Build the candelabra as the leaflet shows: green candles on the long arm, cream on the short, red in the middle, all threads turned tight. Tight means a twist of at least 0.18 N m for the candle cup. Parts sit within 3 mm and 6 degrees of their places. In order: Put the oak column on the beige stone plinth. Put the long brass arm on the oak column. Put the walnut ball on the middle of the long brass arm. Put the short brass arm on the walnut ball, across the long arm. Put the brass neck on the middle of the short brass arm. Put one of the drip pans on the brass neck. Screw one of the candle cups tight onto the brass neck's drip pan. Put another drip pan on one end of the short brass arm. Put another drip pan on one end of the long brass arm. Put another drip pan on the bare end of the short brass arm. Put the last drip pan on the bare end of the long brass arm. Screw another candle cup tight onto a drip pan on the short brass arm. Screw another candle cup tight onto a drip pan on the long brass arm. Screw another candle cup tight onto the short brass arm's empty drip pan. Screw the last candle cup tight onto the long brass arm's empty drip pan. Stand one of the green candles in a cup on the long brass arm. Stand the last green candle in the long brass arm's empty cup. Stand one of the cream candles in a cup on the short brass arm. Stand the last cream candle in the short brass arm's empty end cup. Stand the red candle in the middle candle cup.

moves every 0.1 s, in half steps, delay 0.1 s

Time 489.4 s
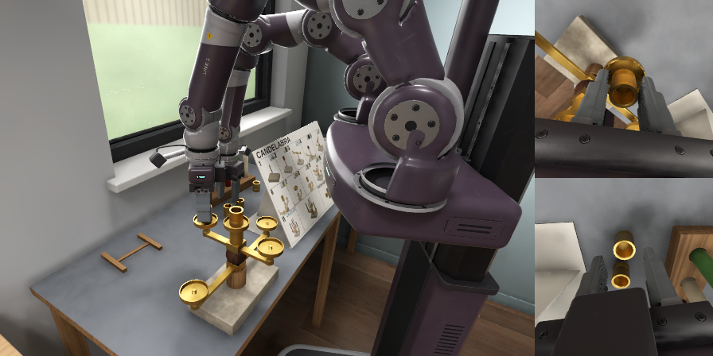C526 R473624471500600500410500543044e494500466 L470592399500600500477500597036e500474382

L501500497500384500500
L502500499500384500500
L502498499500386500500
L502498499500386500500
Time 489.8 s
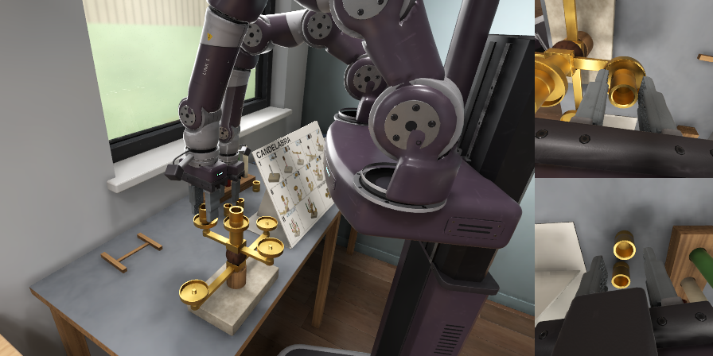C526 R473624471500600500410500543044e494500466 L470593398500600500412500548036e500474382

L502498499500384500500
L502498499500384500500
L502498499500386500500
L502498499501386502500
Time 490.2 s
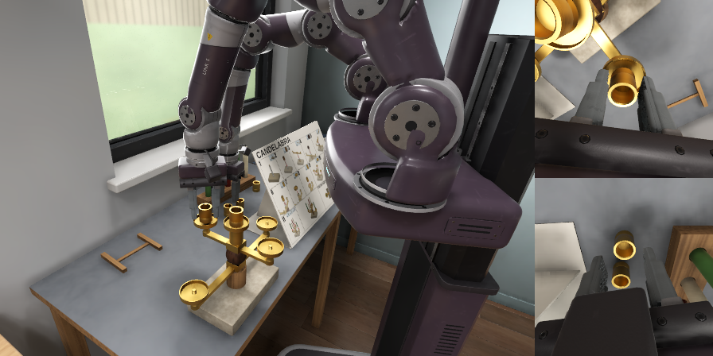C526 R473624471500600500410500543044e494500466 L471593399501600500406500467036e500474382

L502498499501384502500
L503498498500384500500
L502498496502386499500
L501500497502386499500
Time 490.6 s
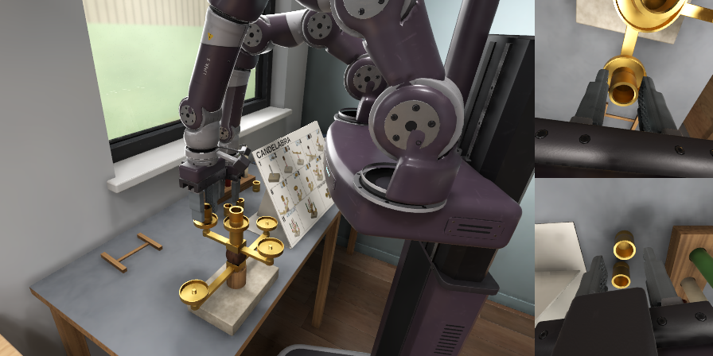C526 R473624471500600500410500543044e494500466 L471593399500600500462500407036e500474382

L502500499500386500500
L502498499500384500500
L502498499500384500500
L502498499500386500500
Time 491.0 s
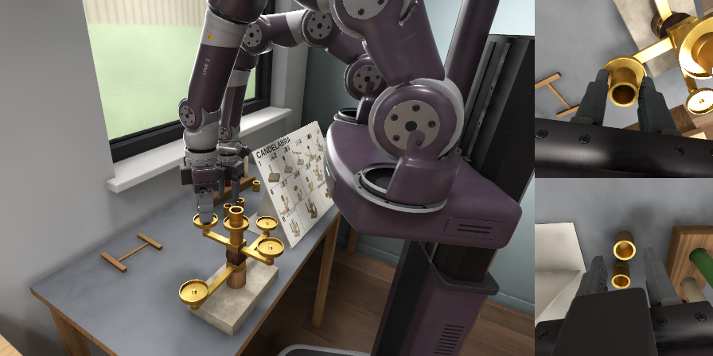C526 R473624471500600500410500543044e494500466 L471593398501600500544500410036e500474382

L502498499501386502500
L502498499501384502500
L502498499500384500500
L502498499500388500500
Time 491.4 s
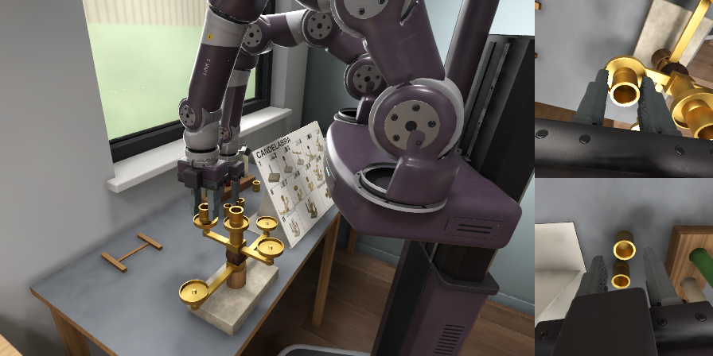C526 R473624471500600500410500543044e494500466 L470593399500600500596500473036e500474381

L502498499500406500500
L503500498500434500483
L502500499500488500500
L502498499501540502500
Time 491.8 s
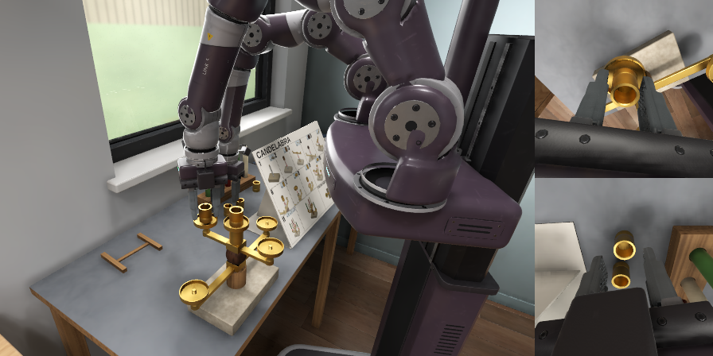C526 R473624471500600500410500543044e494500466 L471593399501600500592499539031e500474382

L501498497501584502500
L499498498500608500500
L501498497500618500500
L501498497501620502500
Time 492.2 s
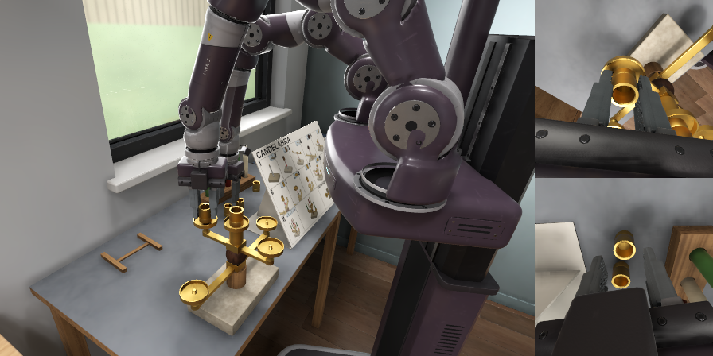C526 R473624471500600500410500543044e494500466 L471593399501600500599499490028e500474382

L501498497500618500500
L501498497500618500500
L502498499501620502500
L502498499500620500500
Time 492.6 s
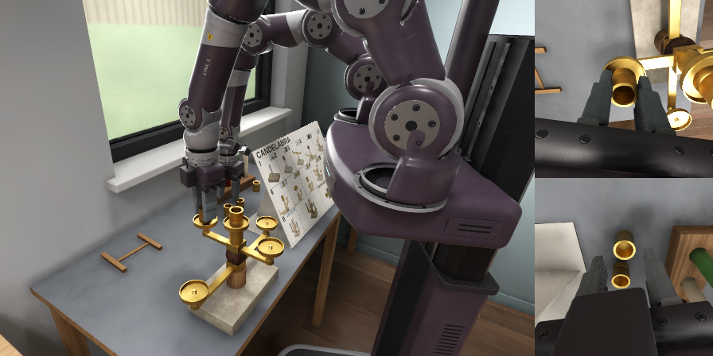C526 R473624471500600500410500543044e494500466 L471593398501600500557500418028e500474381

L502498499500618500500
L501498497500618500500
L501498497500618500500
L501498497500620500500
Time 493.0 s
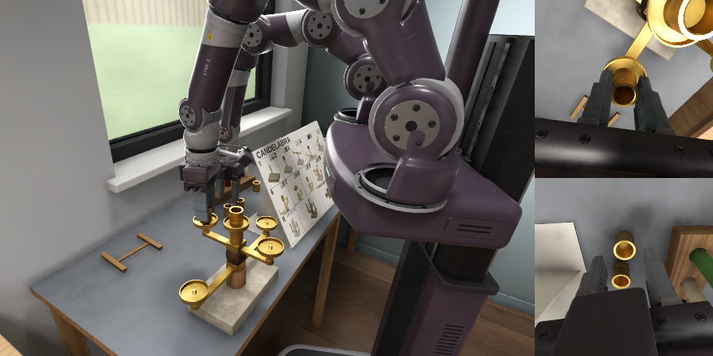C526 R473624471500600500410500543044e494500466 L471593398501600500474500404028e500474382

L502498499500620500500
L502498499500618500500
L502498499500618500500
L502498499500618500500
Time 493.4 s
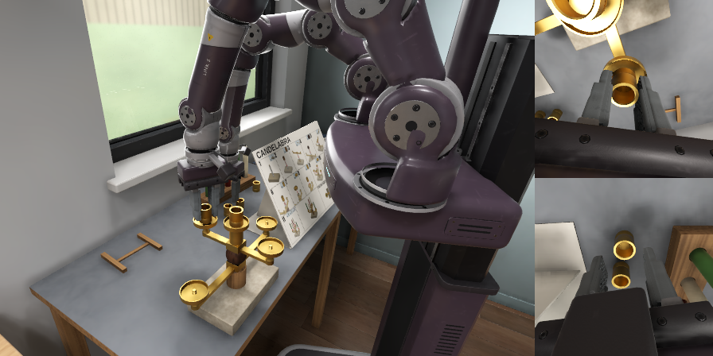C526 R473624471500600500410500543044e494500466 L471593398501600500409500458028e500474382

L501498497500618500500
L501498497500618500500
L502498499500620500500
L502498499500616500500
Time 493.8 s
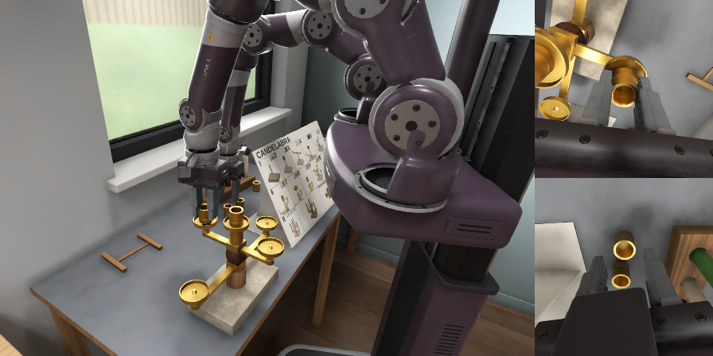C526 R473624471500600500410500543044e494500466 L471593398500600500409500542028e500474382

L502498499500598500500
L502498499500572500500
L502498499500540500500
hold
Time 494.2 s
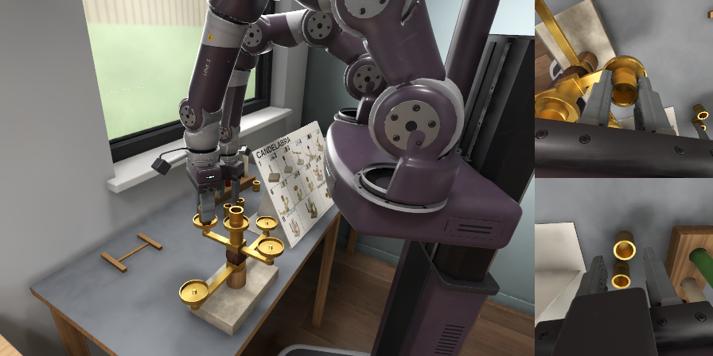C526 R473624471500600500410500543044e494500466 L471593398500600500458500591028e500474382

hold
L501498497500500500500
hold
hold
hold
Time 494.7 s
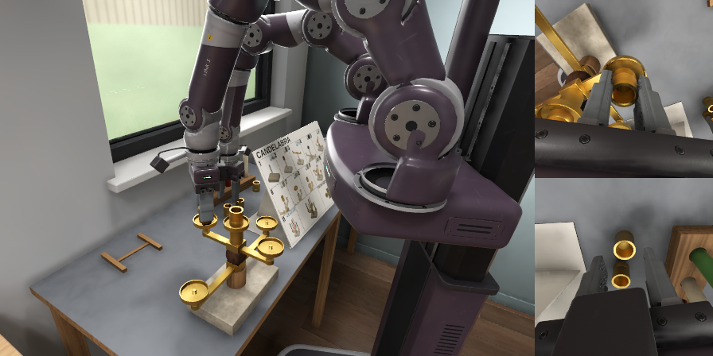C526 R473624471500600500410500543044e494500466 L471593398500600500464500593028e500474381

hold
L502498499500474500510
L502498499500444500508
L502500499500414500500
L502500499500394500500
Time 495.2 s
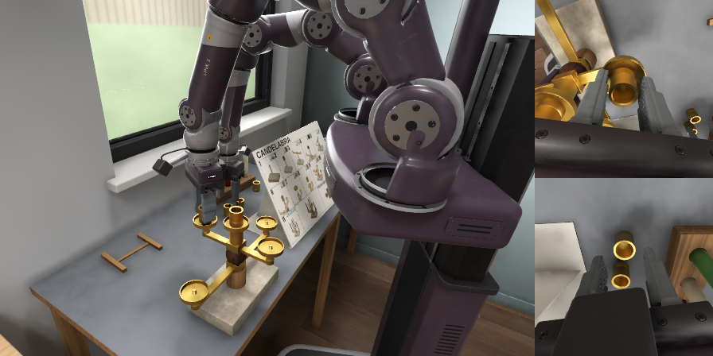C526 R473624471500600500410500543044e494500466 L470593399500600500440500580036e500474382

L502498499500384500500
L503498498500382500500
L503498498500382500500
L502498499500380500500
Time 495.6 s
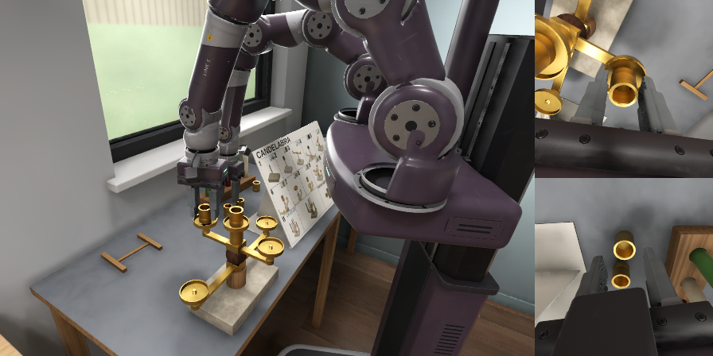C526 R473624471500600500410500543044e494500466 L471593399500600500400500509036e500474382

L502498499500380500500
L502500499500382500500
L501500497500382500500
L501498497500382500500
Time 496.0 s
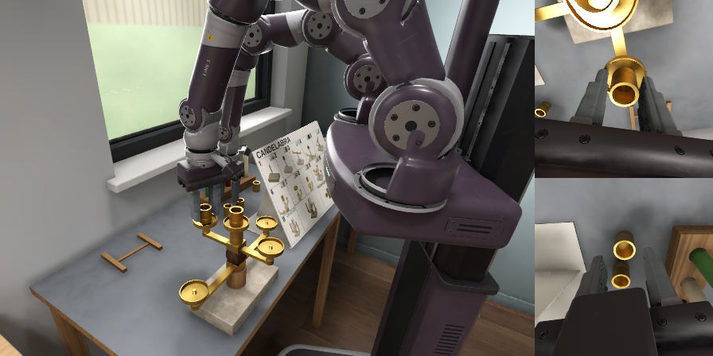C526 R473624471500600500410500543044e494500466 L470593399500600500429500430036e500474382

L503498498500382500500
L503498498501382502500
L502498499501382502500
L502498499502380499500
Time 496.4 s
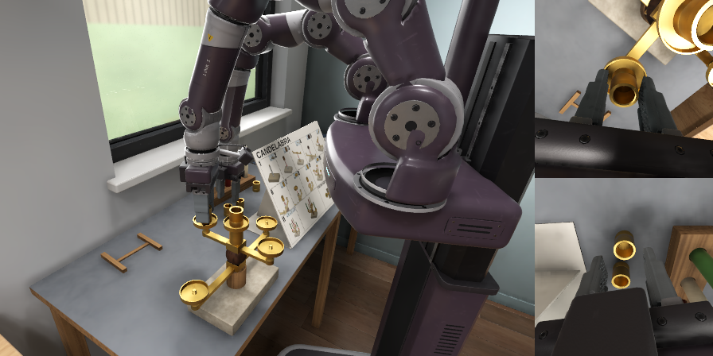C526 R473624471500600500410500543044e494500466 L471593398500600500507500400036e500474382

L502498499502380499500
L502498499500382500500
L502498499500382500500
L502498499501382502500
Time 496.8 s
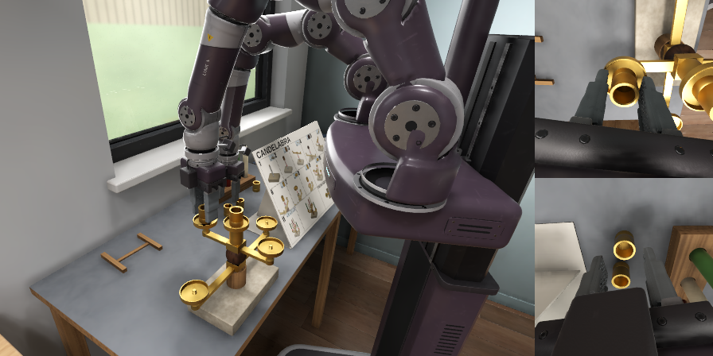C526 R473624471500600500410500543044e494500466 L471593399501600500581499441036e500475381

L502498499501382502500
L502498499500384500500
L502498499500402500500
L502500499500432500483
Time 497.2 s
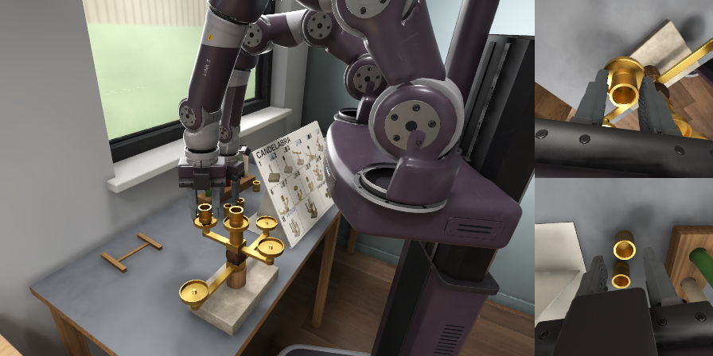C526 R473624471500600500410500543044e494500466 L470593399500600500598500522036e500474381

L502500499500486500500
L501500497500540500500
L501500497500584500500
L501500497500608500500
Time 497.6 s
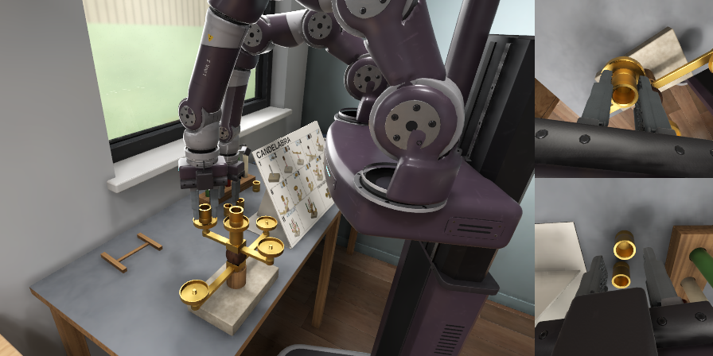C526 R473624471500600500410500543044e494500466 L471593399500600500598500520028e500475381

L501500497500618500500
L501500497500618500500
L501500497500618500500
L501500497500620500500
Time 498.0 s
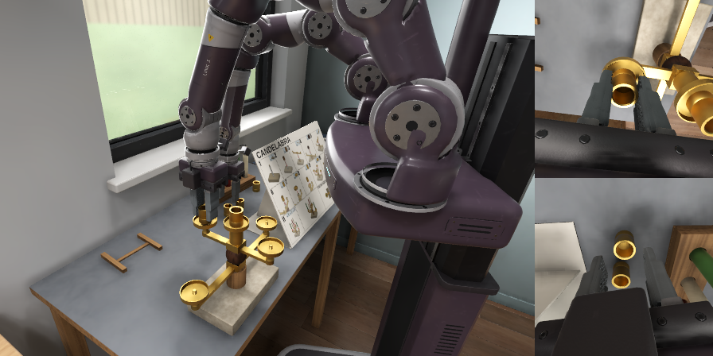C526 R473624471500600500410500543044e494500466 L471593399501600500580500440028e500475381

L499500498500620500500
L499500498500620500500
L500500500501620502500
L500500500500620500500
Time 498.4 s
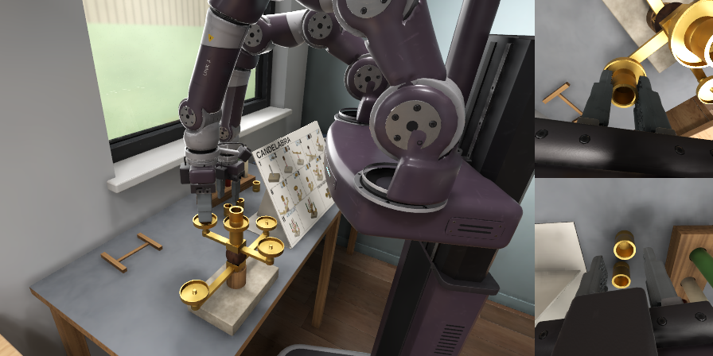C526 R473624471500600500410500543044e494500466 L471593398501600500506500400028e500475381

L500500500500618500500
L500500500501618502500
L500500500500620500500
L500500500500620500500
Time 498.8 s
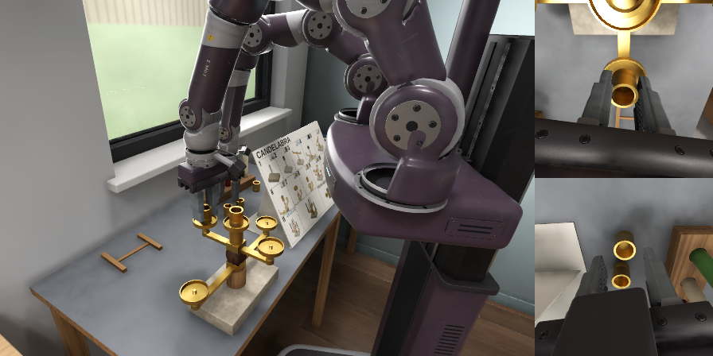C526 R473624471500600500410500543044e494500466 L471593398501600500428500431028e500475381

L500500500500618500500
L500500500500618500500
L501500502500618500500
L501500502500620500500
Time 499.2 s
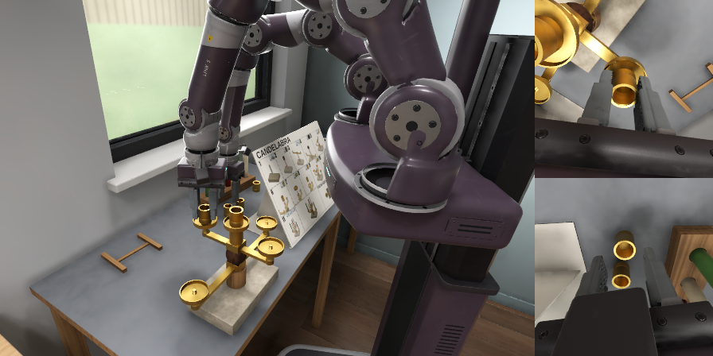C526 R473624471500600500410500543044e494500466 L471593398500600500401500511028e500475381

L501500502500620500500
L503500501500616500500
L502500499500596500500
L502500499500568500510
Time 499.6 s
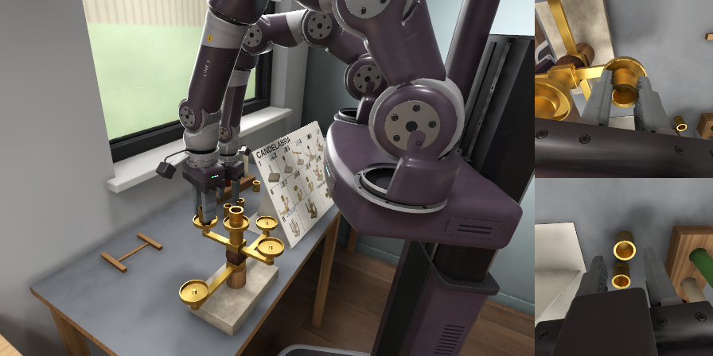C526 R473624471500600500410500543044e494500466 L470593398500600500442500581028e500475382

L502500499500514500508
L502498499500460500500
L502498499500418500500
L502498499500394500500
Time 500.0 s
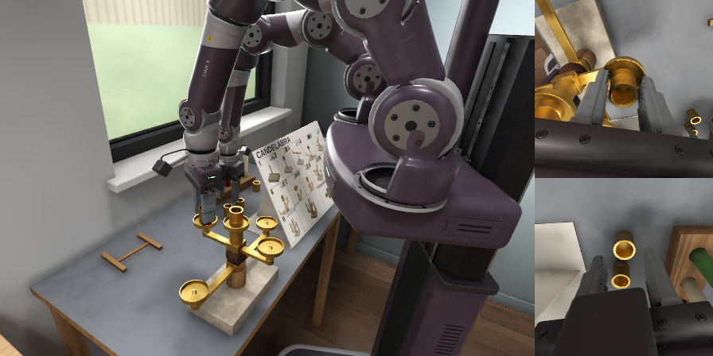C526 R473624471500600500410500543044e494500466 L470593399500600500441500580036e500475382

L502498499500382500500
L502498499500380500500
L503498498500382500500
L503500498500382500500
